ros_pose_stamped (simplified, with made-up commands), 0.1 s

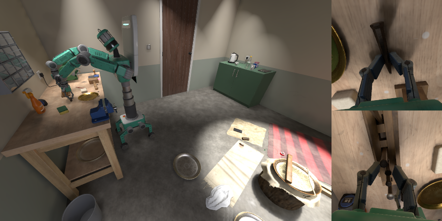R 650 -118 980, -1 0 -100, -96 29 1, 28. L 596 41 891, 0 0 -100, 100 9 0, 14. Base. Camera 301 1504 1515, -42 -71 -57, -86 50 1
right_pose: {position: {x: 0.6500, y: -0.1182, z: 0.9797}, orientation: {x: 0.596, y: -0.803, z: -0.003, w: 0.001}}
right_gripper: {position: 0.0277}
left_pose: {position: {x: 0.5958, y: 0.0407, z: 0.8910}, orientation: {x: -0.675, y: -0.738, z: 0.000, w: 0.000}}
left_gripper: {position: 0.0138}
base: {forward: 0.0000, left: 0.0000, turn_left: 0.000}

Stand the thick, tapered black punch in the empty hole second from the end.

right_pose: {position: {x: 0.6498, y: -0.1181, z: 0.9864}, orientation: {x: 0.596, y: -0.803, z: -0.002, w: 0.001}}
left_pose: {position: {x: 0.5962, y: 0.0403, z: 0.8978}, orientation: {x: -0.675, y: -0.738, z: -0.001, w: 0.000}}
left_gripper: {position: 0.0000}
base: {forward: 0.0001, left: 0.0001, turn_left: 0.000}
